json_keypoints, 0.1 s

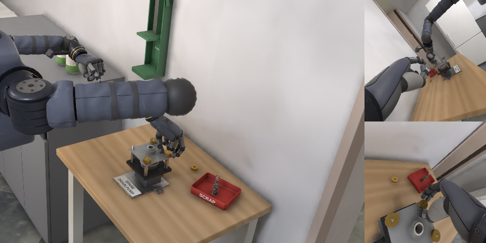R 537 -178 132, 0 0 -100, 61 -79 0, 26, tips 15 27 125, 23 67 125, 5 68 125, -10 43 56, -22 42 51. L 501 223 200, 3 -64 -77, -3 77 -64, 0, tips 32 -78 95, 29 -109 121, 6 -40 64, -10 -38 59, -22 -37 55. Camera -302 -1082 958, 61 62 -50, 76 -64 12
{"right": {"points": [536.5, -178.0, 252.2, 522.4, -159.8, 132.1, 550.8, -196.5, 132.2], "thumb": [15.5, 26.6, 124.6], "index": [22.8, 67.4, 125.2], "middle": [5.1, 68.5, 125.5], "ring": [-10.0, 43.2, 55.9], "little": [-21.9, 41.9, 50.9]}, "left": {"points": [497.8, 299.0, 292.8, 500.9, 230.3, 194.0, 501.5, 214.9, 206.7], "thumb": [32.4, -78.0, 94.7], "index": [29.1, -109.4, 121.0], "middle": [5.7, -40.4, 63.8], "ring": [-9.6, -37.6, 59.2], "little": [-21.5, -37.5, 54.7]}}

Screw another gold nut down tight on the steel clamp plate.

{"right": {"points": [537.4, -178.7, 252.8, 516.1, -168.0, 132.8, 558.9, -189.6, 132.9], "thumb": [15.4, 25.5, 124.7], "index": [22.7, 67.5, 125.2], "middle": [5.3, 68.5, 125.5], "ring": [-10.0, 43.2, 59.4], "little": [-21.4, 39.9, 52.9]}, "left": {"points": [497.7, 298.7, 293.0, 500.9, 230.0, 194.1, 501.5, 214.6, 206.8], "thumb": [32.6, -78.7, 94.0], "index": [29.0, -109.9, 121.9], "middle": [5.7, -40.4, 63.7], "ring": [-9.6, -37.7, 59.0], "little": [-21.3, -37.5, 54.7]}}
